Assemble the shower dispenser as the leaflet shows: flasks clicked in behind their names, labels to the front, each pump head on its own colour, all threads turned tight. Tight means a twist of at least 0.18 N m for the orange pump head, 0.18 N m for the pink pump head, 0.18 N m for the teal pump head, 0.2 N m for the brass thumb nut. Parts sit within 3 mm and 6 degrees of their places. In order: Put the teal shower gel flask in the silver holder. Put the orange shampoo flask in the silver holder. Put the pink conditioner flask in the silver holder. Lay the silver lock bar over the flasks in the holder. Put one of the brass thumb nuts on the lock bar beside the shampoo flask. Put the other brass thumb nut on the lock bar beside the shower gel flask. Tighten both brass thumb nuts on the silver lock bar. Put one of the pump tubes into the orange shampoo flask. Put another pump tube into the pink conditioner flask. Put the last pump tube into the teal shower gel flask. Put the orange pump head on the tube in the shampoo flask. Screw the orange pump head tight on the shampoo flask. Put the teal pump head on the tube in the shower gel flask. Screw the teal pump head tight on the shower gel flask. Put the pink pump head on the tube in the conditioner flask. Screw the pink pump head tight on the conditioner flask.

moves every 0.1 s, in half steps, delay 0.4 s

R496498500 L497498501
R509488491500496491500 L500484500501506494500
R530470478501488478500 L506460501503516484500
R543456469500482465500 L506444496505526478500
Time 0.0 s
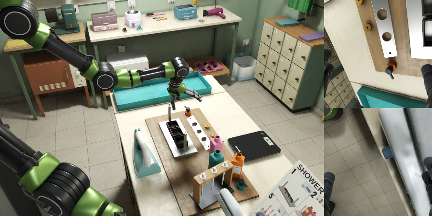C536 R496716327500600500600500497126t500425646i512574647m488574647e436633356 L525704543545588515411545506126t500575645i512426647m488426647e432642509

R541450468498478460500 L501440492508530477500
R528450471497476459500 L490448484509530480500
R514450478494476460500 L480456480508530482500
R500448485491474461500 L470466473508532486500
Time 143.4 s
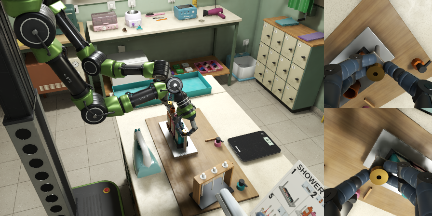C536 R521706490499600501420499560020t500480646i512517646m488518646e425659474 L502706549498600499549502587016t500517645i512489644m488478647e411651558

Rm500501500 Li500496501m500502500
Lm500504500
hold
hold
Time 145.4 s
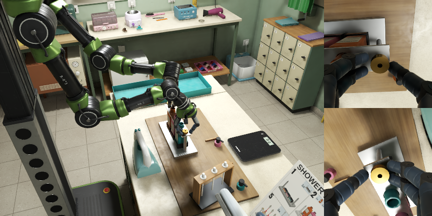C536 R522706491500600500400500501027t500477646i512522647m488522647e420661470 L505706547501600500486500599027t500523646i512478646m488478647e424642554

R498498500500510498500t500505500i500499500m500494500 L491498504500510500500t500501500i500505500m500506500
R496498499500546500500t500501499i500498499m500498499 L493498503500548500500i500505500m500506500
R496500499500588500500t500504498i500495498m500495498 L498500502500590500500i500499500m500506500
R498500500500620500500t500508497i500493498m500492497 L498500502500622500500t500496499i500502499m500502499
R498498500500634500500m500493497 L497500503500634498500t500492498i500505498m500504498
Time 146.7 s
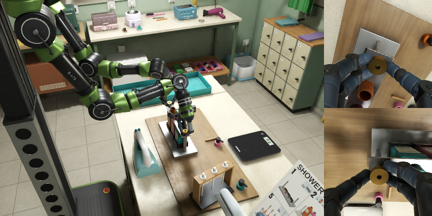C536 R521706490500600501467499594017t500483645i512516646m488517647e433655477 L504706547499600499588501547015t500518645i512483647m488488646e405654561

hold
hold
L498498502500500500500
hold
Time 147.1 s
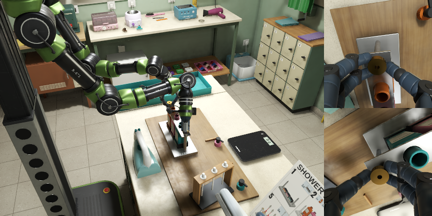C536 R521706490500600500507500600016t500483645i512517647m488517647e440652479 L504706547500600500600500507015t500518645i512483647m488488647e402656563

hold
hold
L498498502
hold
hold
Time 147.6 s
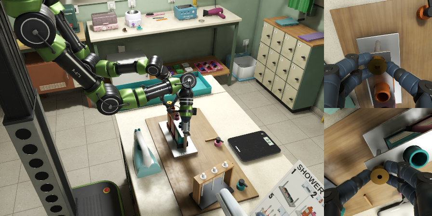C536 R521706490500600500508500600017t500483645i512517647m488517647e440652479 L504706547500600500600500506015t500518645i512483647m488488647e401656563

hold
Li500511496
Rt500509497i500492497
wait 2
Rt500507498i500493498m500492498 L500498502t500493497i500509497m500506497
R498496500500492500500t500503499i500498499m500497499 L501498504500492498500t500497499i500503499m500502499
R500498500500454500500t500499500i500501500m500501500 L501498504500454498500t500501500i500499500m500499500
R500498500500412498500t500498500i500502500m500502500 L501498504500410498500t500502500i500498500m500498500
R500498502500380498500t500497500i500503500m500503500 L501498504500378500500t500503500i500497500m500498500
R498498502498366498500t500497500m500504500 L499498504500366498500t500504500i500496500m500497500
R498498502498362498500 L500498502500362498500
R498498500498360498500i500501500 L498498502502360498500i500498500
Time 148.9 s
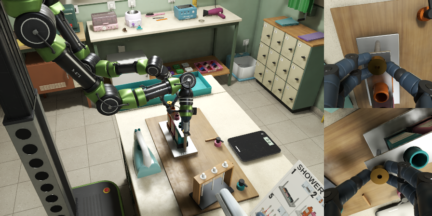C536 R521706490500600501500499600019t500482645i512518647m488518647e439653479 L504706547500600500599500514017t500519645i512482647m488486647e402656563

R498498500500360498500t500499500 L498498502502360500500t500500499
R500498502501368496500 L498496502502366500500t500499500
R500498500501406496500t500499500 L498496502502404500500
Lt500499500
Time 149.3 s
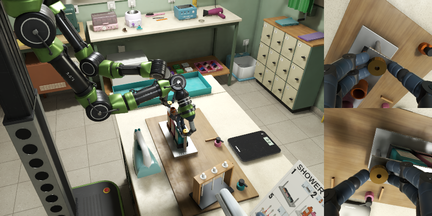C536 R521706490499600501433499574025t500479645i512521647m488521647e428658475 L504706548500600499564501577025t500523645i512479647m488483647e409652558

R498498502 L495498503m500496500
L495498503500496502500
hold
Lt500501501
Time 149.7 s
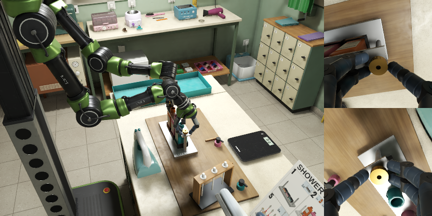C536 R522706490499600500400499509027t500478645i512521647m488522647e421660471 L504706548501600500495501600025t500523645i512478647m488482647e421644555

hold
Rt500505500i500494500m500494500 Lt500496501i500505500m500506500
Lt500495500
Rt500505500m500494500 L496498501500502500500t500494500i500506500m500506500
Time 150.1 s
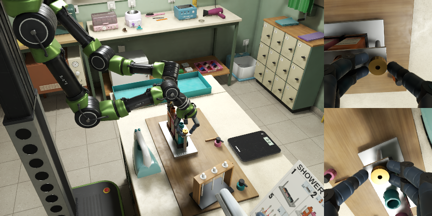C536 R522706490500600500400500501027t500477645i512521647m488522647e420661470 L504706548501600500487500599026t500522645i512478647m488479647e423643554

R496498501500502500500t500505500i500499499m500499499 Lt500499500i500506500m500506500
R498498502500526500500t500502500i500497499m500497499 L496498501500526500500i500501500m500506500
R496498501500570500500t500505498i500494498m500494498 L498500502500568500500t500494498i500503499m500503499
R496498501500608500500t500509496i500491497m500490497 L498500502500608500500t500489496i500506497m500505497
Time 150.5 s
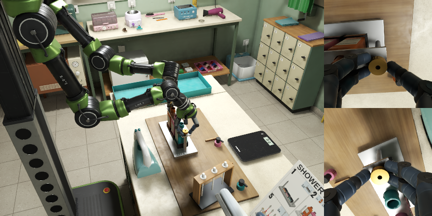C536 R522706490500600500400500501020t500481645i512518647m488519647e420661470 L504706548500600500487500599020t500520646i512482647m488483647e423642554

R496498501500628500500t500511495i500491497m500489496 L497500503500630500500t500487495i500508497m500506497
R498498502498636500500m500491497 L496498501500638498500t500487495i500508497m500507497
R498496500498638500500i500493498 L498498502500640498500t500488496i500509497
R498496500498640500500t500510496 L498498502500640498500t500489496
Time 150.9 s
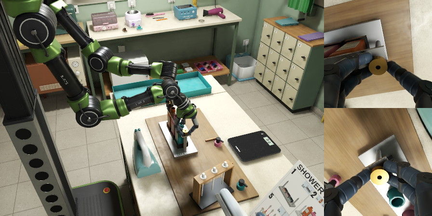C536 R521706490499600501403499524018t500482646i512516647m488518647e421660471 L504706548500600500509500600017t500519646i512483647m488486647e420644555

R498496500498640500500 L498498502500638498500
R498496500498616502500 L498498502499614496500
R498496500498572502500 L500498502499572496500
hold
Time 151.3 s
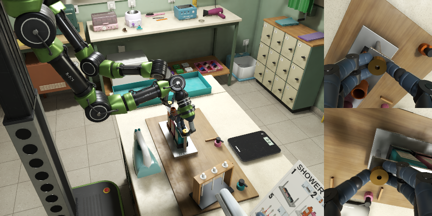C536 R521706490500600501448499585016t500483645i512516646m488517647e429658476 L504706548499600499578501563016t500518645i512483647m488486647e408652559

hold
hold
hold
L498498502
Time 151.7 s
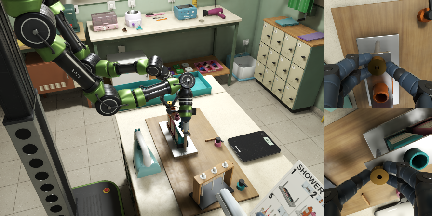C536 R521706490500600501505499600016t500483645i512516647m488517647e439653479 L504706547500600500600500508016t500517645i512483647m488486647e402656563

R500496500500500500500
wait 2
Rt500508497m500492497 Lt500491497i500508497m500507497
R498496500500490500500t500503499i500497499m500497499 L499498504500490500500t500496499i500503499m500503499
R500496500500452500500t500499500i500501500m500501500 L499498504500452500500t500501500i500499500m500499500
R500498502500410500500t500498500i500502500m500502500 L499498504500410500500t500502500i500498500m500498500
R500498502500378500500t500497500i500502500m500503500 L497498503500378500500t500503500i500497500m500498500
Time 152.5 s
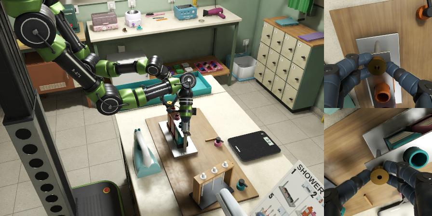C536 R521706490500600500508500600016t500483645i512516647m488517647e440652479 L504706547500600500600500506016t500518645i512483647m488486647e401656563

R498498502500366498500t500497500i500502500m500503500 L498498502500364500500t500503500i500496500m500497500
R498498500500362498500 L498498502502360498500t500503500
R498498500500360498500 L498498502502360500500
R498498500501360496500i500502500m500501500 L498498502502360500500
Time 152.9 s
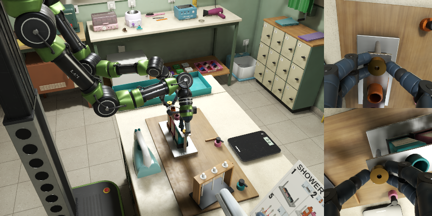C536 R521706490500600501477499597021t500480645i512519647m488519647e437654479 L504706548499600499593501536020t500520645i512481647m488483647e403656562

R500498502501368496500 L498496502502368500500m500499500
R502496500501406494500 L498496502504406501500t500499500
L497496503503448503500m500498500
Lm500498500
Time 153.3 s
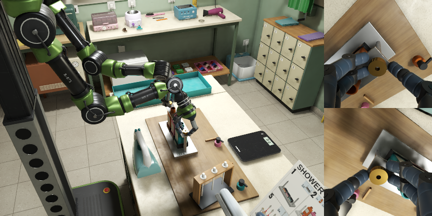C536 R521706490498600500414498550025t500478645i512520647m488521647e426659474 L504706548500600498538501592026t500523646i512478647m488481647e412650557

Rt500499501 L495498503
L496498501
R496498501500500500500
Lt500501500
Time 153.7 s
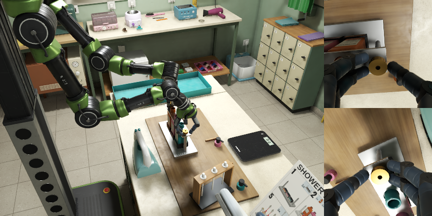C536 R522706490500600500400500502026t500478645i512522647m488522647e420661470 L504706548500600500488500599026t500522645i512478647m488480647e422643554

Rt500506500i500494500m500494500 Lt500495500i500505500m500506500
L498498500498502498500
R497498503t500506500i500493500m500494500 Lt500495500i500505500m500506500
R495498503500502500500t500501499i500493499m500499499 L496498501t500500499i500506500m500506500
R495498503500526500500t500504499i500497499m500497499 L496498501500526500500i500506500m500506500
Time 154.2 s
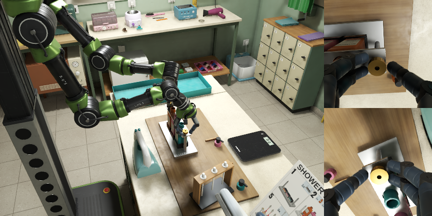C536 R521706490500600501400500501028t500477646i512522647m488522647e420661470 L504706548500600500487500599027t500522645i512478647m488478647e423642554

R496498501500570502500t500508497i500495498m500494498 L498500500500570500500t500496499i500502499m500503499
R498498502500608502500t500511496i500495497m500493498 L498500502500608500500t500491498i500503498m500504498
R496498501498630500500t500511496i500494498m500493498 L497500503500630498500t500486496i500506497m500506497
R496498501496636499500t500511496i500493497m500492497 L498498502500638498500i500507497
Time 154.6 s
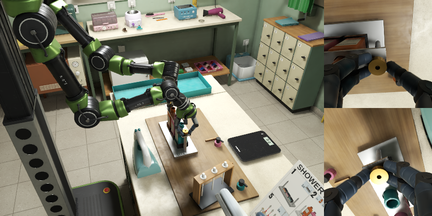C536 R521706490500600500400500501019t500481646i512516648m488518647e420661470 L504706548501600500487500599019t500520646i512483647m488484647e422643554

R496498501496638499500t500512496i500492497 L498498502500640498500i500508497m500507497
R496498501498640500500 L498498500500640498500
R496496499498640500500 L498498500499638496500
R496496499498616502500 L500498500499614496500
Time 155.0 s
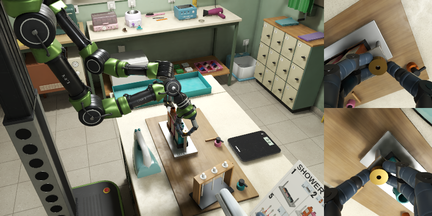C536 R521706490499600501413498550017t500482646i512515647m488517647e424659473 L504706548500600499537501593017t500519645i512484647m488486647e414649556

R498496500498572502500 L500498502499570496500
L500498502499532496500
hold
Lt500490497i500510497m500510497
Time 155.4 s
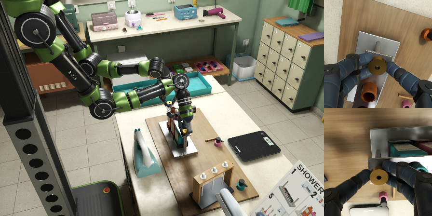C536 R521706490500600501476499597016t500482645i512515647m488516646e435655478 L504706547498600500593502536016t500518645i512484647m488486647e404655561

hold
Rt500508497i500494498m500493498 Lt500493497i500507497m500507497
Rt500503499i500498499m500498499 Lt500498499i500503499m500502499
R498496500500492500500t500499500i500501500m500501500 L498498502500490500500t500501500i500499500m500499500
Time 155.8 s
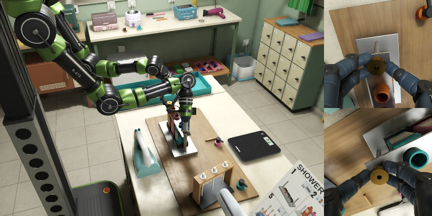C536 R521706490500600500507500600016t500483645i512516647m488517647e440652479 L504706547500600500600500506016t500517645i512483647m488484647e401656564

R498498500500454500500t500498500i500502500m500502500 L498498502500452502500t500502500i500498500m500498500
R500498502500410500500t500497500i500503500m500503500 L498498502500410502500t500503500i500497500m500497500
R498498502500378500500t500496500i500503500m500504500 L498498502500378502500t500504500i500496500m500497500
R498498500500366500500m500502500 L498498502500366500500i500497500m500497500
R498498500500362498500i500502500m500501500 L498498502502362498500t500501500
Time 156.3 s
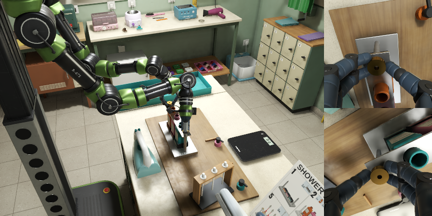C536 R521706490500600500505500600019t500482646i512518647m488519647e440652479 L504706548501600500600499509019t500519645i512482647m488483647e401656564

R498498500500362498500 L498498502502360498500m500498500
R498498502501360496500 L498498502502360500500
R500498502501368496500 L498496502502366502500
R502498500501406494500 L497496503502404502500
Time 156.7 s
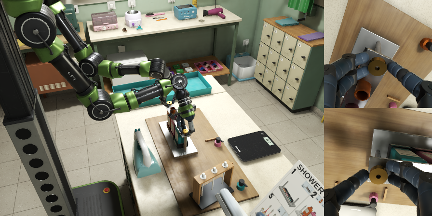C536 R521706490498600500441499580026t500478646i512521647m488522647e431657477 L504706548499600498572502569026t500523646i512478647m488480647e406654560

hold
R498498502 L495498503m500499500
hold
hold
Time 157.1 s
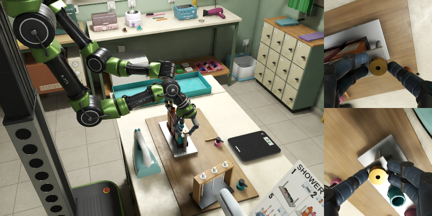C536 R521706490499600499401499514027t500477646i512521647m488522647e422660472 L504706548501600499501501600026t500522645i512478647m488479647e418646555

R498498502500500500500
R498498502 Lt500501500
Rt500505500i500494500m500494500 Lt500495500i500505500m500506500
hold
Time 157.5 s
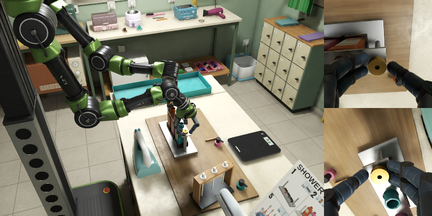C536 R521706490500600500400500501027t500477646i512521647m488522647e420661470 L504706548500600499487501599027t500522645i512478647m488478647e422643555

R498498502500502502500t500505500i500494500m500494500 L496500499500502500500t500495500i500505500m500506500
Rt500505500m500499500 Lt500500499i500505500m500506500
R498498502500526500500t500504498i500496498m500496498 L496500499500526500500t500501500i500506500m500506500
R496500499500568500500t500508496i500493497m500493497 L498500500500568500500t500499499i500501499m500502499
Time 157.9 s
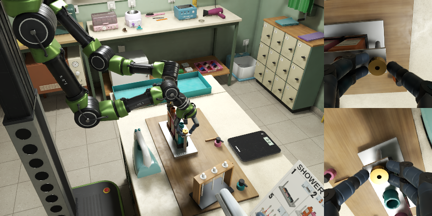C536 R521706490500600500400500501022t500480646i512519647m488519647e420661470 L504706548500600499488501599023t500520646i512480647m488480647e422643554

R496500499500608500500t500511495i500491496m500490496 L498500502500608500500t500493498i500502498m500503498
R496498499498630500500m500491497 L497498503500630498500t500488497i500505498m500504498
R498496502498636500500 L498498502500638498500t500486495i500508497m500506497
R498496502498638500500i500493498 L500498500501638496500t500487496m500508497
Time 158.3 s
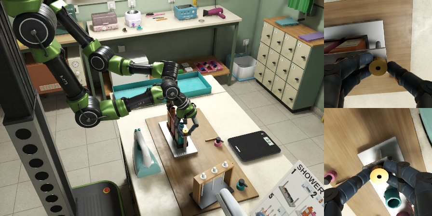C536 R521706490499600500400499509018t500482646i512516647m488517647e420660471 L504706548500600499496501600018t500521646i512484647m488486647e422643554

R498498500500490500500m500493498 L498498500500490500500t500486495
hold
hold
hold
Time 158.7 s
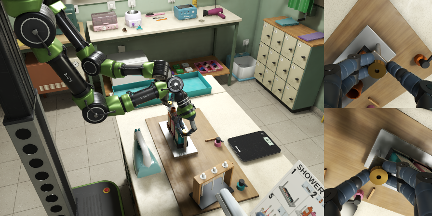C536 R521706490499600501432499573017t500482645i512515646m488516646e426658474 L502706549498600500563502578018t500521646i512488645m488482647e411651558

hold
hold
hold
L498498500500500500500
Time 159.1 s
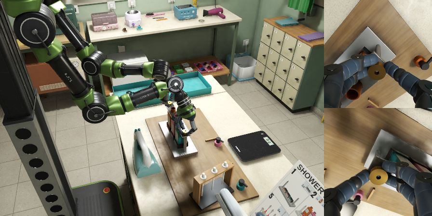C536 R521706490499600501424499565016t500482645i512515647m488516646e427658474 L502706549498600499553502585013t500517645i512492644m488481647e411651558

hold
R498500502500500500500
hold
L498498502500500500500
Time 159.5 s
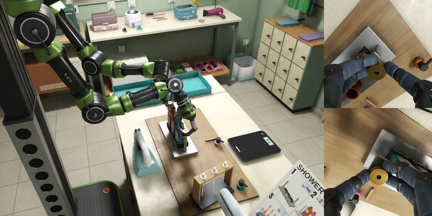C536 R521706490499600501422499563016t500482645i512515647m488516646e426659474 L502706549498600499552502586013t500517645i512492644m488481647e411651558

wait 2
L498498500t500491497m500513496
hold
Rt500506498i500496499m500496499 Lt500495498m500508498
Rt500501500i500499500m500499500 Lt500499500m500501500
Rt500499500i500501500m500501500 Lt500501500i500499500m500499500
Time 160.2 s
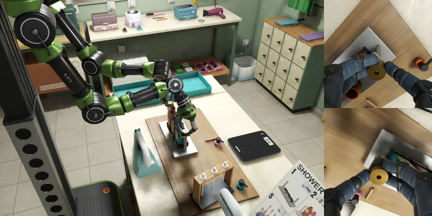C536 R521706490499600501422499563017t500482645i512516647m488516647e426659474 L502706549497600499552502586014t500517645i512492644m488481647e411651558

Rt500497500i500503500m500503500 Lt500502500i500497500m500497500
Rt500497500i500504500m500504500 Lt500503500i500495501m500496500
Rt500493500i500509500m500508500 Lt500507500i500489502m500493500
Rt500491500m500507500 Lt500508500i500488502m500494499
R496498499t500495500i500508500m500507500 Lt500505500i500489501m500496499
Rm500505500 Li500493501m500499499
Ri500504500m500502500 Lt500501500i500496501m500501500
Ri500501500 Li500497501m500501500
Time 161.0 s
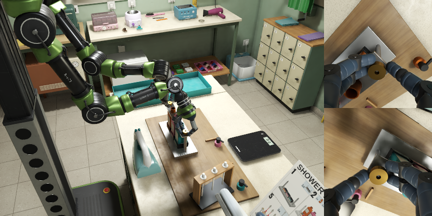C536 R521706490499600501422499563025t500478645i512520647m488520647e426659474 L502706549497600499552502586023t500522645i512486644m488477647e411651558

Ri500499500m500499500
hold
hold
R502496502498500498500t500504500i500495500m500495500 L507500497501498496500i500501500
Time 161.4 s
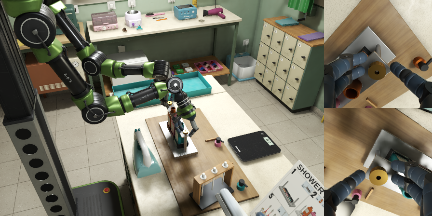C536 R521706490499600501422499563038t500472645i512528647m488527647e426659474 L502706549497600499552502586035t500527645i512475646m488474647e411651558

R503496505498492498500 L514500493502492492500t500496499i500503499m500503499
R501496504498462498500t500501500i500499500m500499500 L514498493502462492500t500497500i500503500m500503500
R499498504500426498500t500504499i500497499m500497499 L507498497501428496500t500498500i500502500m500502500
R498498502500402498500t500502500i500499500m500499500 L498498500498400498500t500495499i500504499m500504499
R500496500500398498500t500503499i500497499m500497499 L496498501500396500500t500490497i500508498m500508498
R500496500500426498500t500506499i500494499m500494499 L496498501500424500500t500490497m500508498
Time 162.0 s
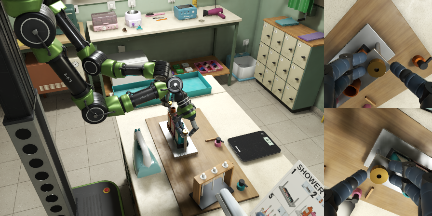C536 R522706490500600500421500561030t500476645i512523647m488523647e426659474 L504706548500600500549500587033t500526645i512476646m488475646e412650557

R502496500500460498500t500499501i500500501m500500501 Lt500493498i500506499m500506499
R498498502500484498500t500498501m500502501 Lt500504502i500496502m500496502
L496496501500496500500t500505503i500495502
Ri500501500 Lt500506503i500495502
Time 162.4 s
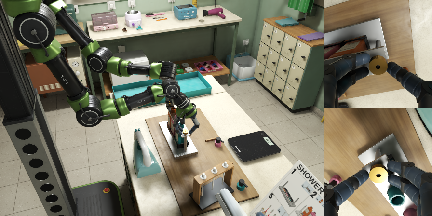C536 R521706491499600500401499512026t500478645i512521646m488521646e421660471 L504706548502600499498501600021t500520644i512481645m488481645e420645555

R498498500 L498498502t500502501i500498501
Ri500500499
Lt500499499i500501499
hold
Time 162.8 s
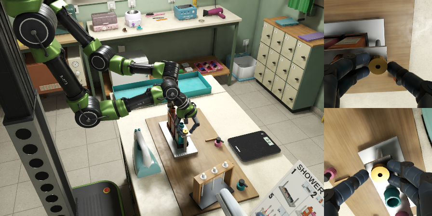C536 R522706491500600500400500501027t500478645i512522647m488521647e420661470 L504706548501600500487500599026t500523646i512479647m488480646e423643554

hold
hold
L498498502
hold
